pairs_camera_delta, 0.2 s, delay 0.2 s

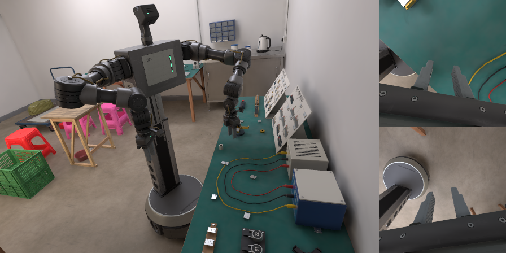R -181 135 1012, 14 88 46, -22 48 -85, 33. L 256 50 1310, 13 88 46, 39 38 -84, 37. Base. Camera 780, -13 -88 -46

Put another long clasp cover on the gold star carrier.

R: position x=+0 y=+1 z=+0 rotation rx=+0.1 ry=+0.0 rz=+0.0 | L: position x=-33 y=+40 z=-65 rotation rx=+4.0 ry=+28.0 rz=+14.5
